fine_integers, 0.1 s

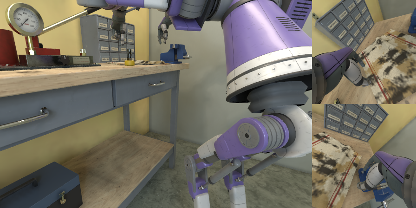R 535 146 1036, -1 -1 -100, 98 18 -1, 27, tips 15 18 124, 16 75 125, 6 44 74, -10 40 66. L 463 403 1012, -1 0 -100, -98 -18 1, 27, tips 15 -17 125, 16 -75 125, 6 -44 74, -10 -40 66. Camera -492 464 939, 93 -25 -27, -26 -97 1
53508,14556,103554,-20147,-24073,137,2662,1517,1785,12445,1552,7524,12526,600,4370,7450,-1011,4025,6601,46320,40302,101223,24031,-20115,-88,2734,1533,-1713,12457,1551,-7529,12531,600,-4365,7448,-1010,-4038,6586

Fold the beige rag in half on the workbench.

56073,15718,99954,-19855,-24365,14,2213,1518,1885,12445,1552,7324,12526,600,4371,7350,-911,4025,6601,49481,41842,98823,24353,-19848,-27,2123,1533,-2313,12357,1551,-6529,12431,600,-4365,7248,-1010,-4038,6486
